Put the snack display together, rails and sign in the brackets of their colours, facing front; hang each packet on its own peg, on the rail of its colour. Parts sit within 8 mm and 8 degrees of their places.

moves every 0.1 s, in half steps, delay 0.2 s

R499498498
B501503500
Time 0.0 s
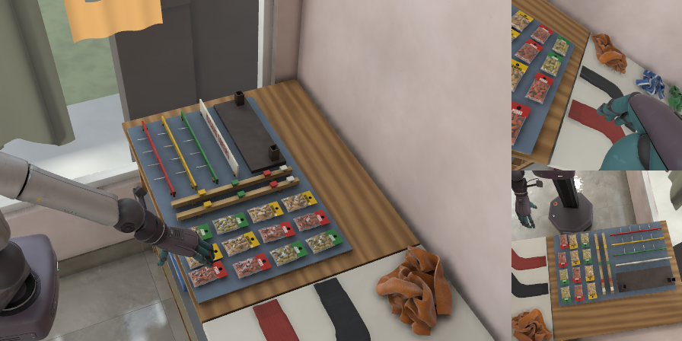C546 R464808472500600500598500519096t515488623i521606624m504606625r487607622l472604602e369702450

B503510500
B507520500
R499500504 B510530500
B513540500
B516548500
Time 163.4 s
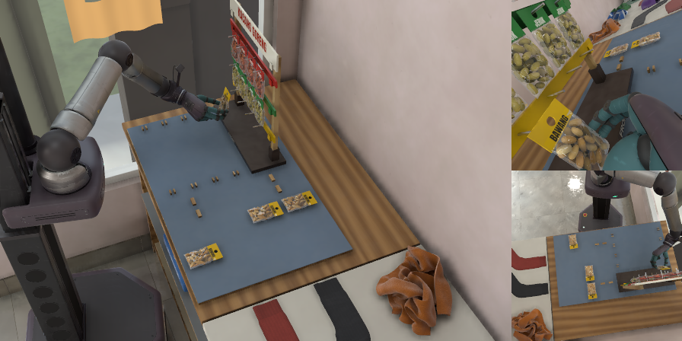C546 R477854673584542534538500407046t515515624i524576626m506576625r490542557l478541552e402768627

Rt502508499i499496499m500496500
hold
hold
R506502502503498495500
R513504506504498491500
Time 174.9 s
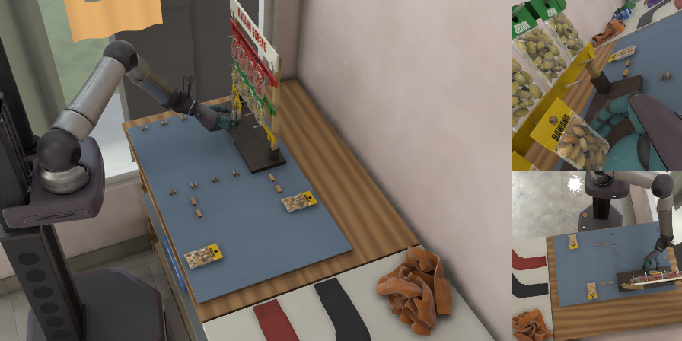C546 R489855662585538536539500408047t515515625i524577625m506576626r490542557l478541553e406766625

hold
hold
hold
R499498498t501505499m500497499
R495500497t500502500i500499500m500499500
R480500489t500499500i500501500m500501500
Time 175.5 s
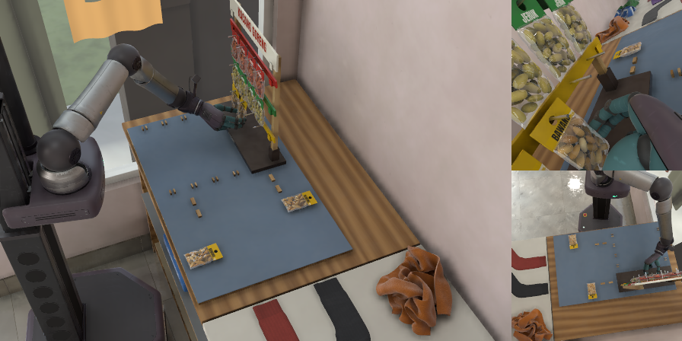C546 R493856664585539537540500408047t515515625i524577625m506576626r490542557l478541553e408769625

R462498478499502502500t500497500i500504500m500503500
R451494452496506507500t500495500i500506500m500505500
R448494422492510516500t500491500i500510500m500512500r500498503l500499502
R456492393487516527500t500493500m500510500r500498504l500499504
R465492373484518537500r500497504e522416454
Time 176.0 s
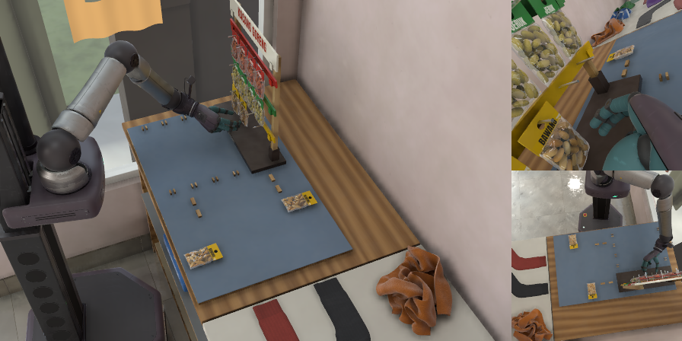C546 R487856659584541535539499408056t515510625i524582626m507580626r490542557l478541553e407766625

R474492363482520543500t500499500r500498503l500500503e529414444
R478494356484520545500r500500502
R479496354486518546500r500500502l501500502
R479496354488516546500r500500502
R481496354488514546500r500500502
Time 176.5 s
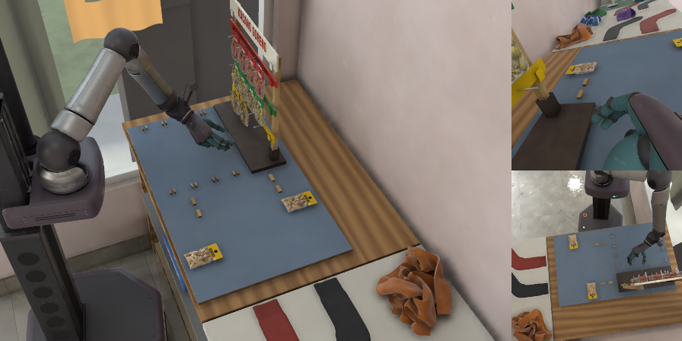C546 R481856632574565519527498404069t515505625i524588625m507589626r490539563l478540557e411749616

R481496354490512547500l500499501
R479498352490510547500r500501501
R479500354492506547500r500501501
R479500352492504545500e530454409
R479500354495500544500e524458409
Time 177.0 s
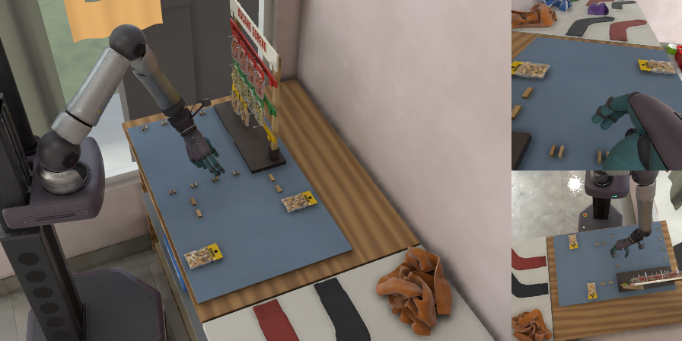C546 R476856602550587507519497402069t515505625i524588625m507589626r490540565l478539559e420735598

R479498352495498542500
R479498352494494540500
R481500352494492538500
R481500352493490535500
R481500352493488535500
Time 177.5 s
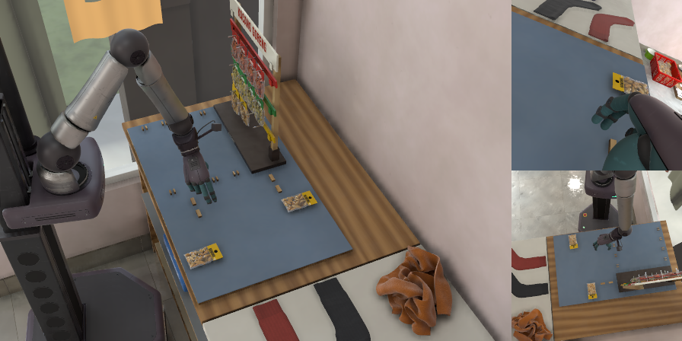C546 R471857572521598504521499402069t515505625i524588625m507589626r490540566l478539559e425726579

R482498350491484533500
R484500351492482531500
R483500353490482530500e510496439
R486502360490482528500
R487502370489482526500
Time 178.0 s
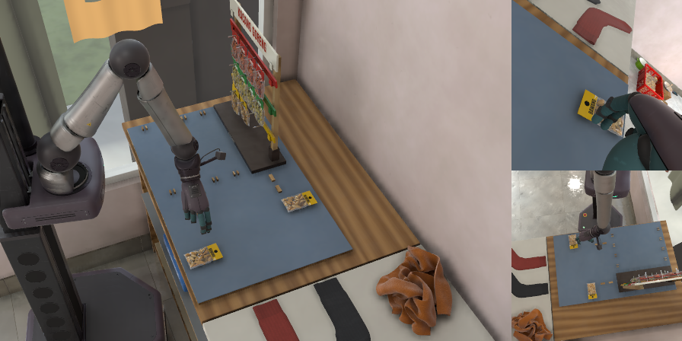C546 R467857541497600499531500405069t515505625i524588625m507589626r490540566l478539559e428723561

R490506396493484519500
R493506424494488513500
R495506457
R497502481497496503500
hold
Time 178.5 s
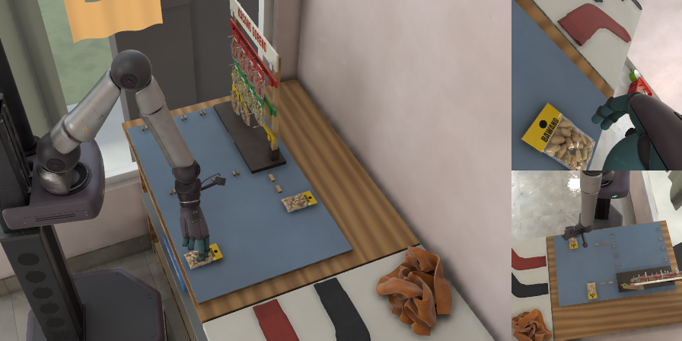C546 R465858518482598492542501409069t515505625i524588625m507589626r490540566l478539559e430724551

hold
hold
hold
hold
R500500500
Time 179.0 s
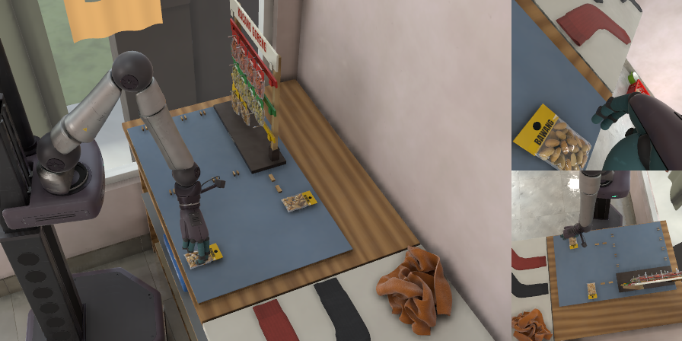C546 R464858517481598491543500410069t515505625i524588625m507589626r490540566l478539559e431724551

hold
hold
hold
hold
hold
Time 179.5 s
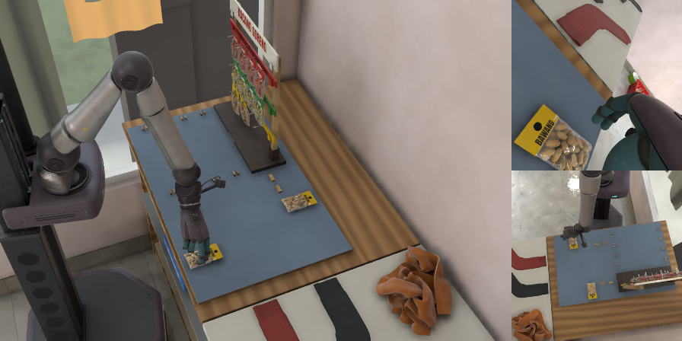C546 R465859517481598491543500410069t515505625i524588625m507589626r490540566l478539559e431724551

hold
hold
hold
hold
hold
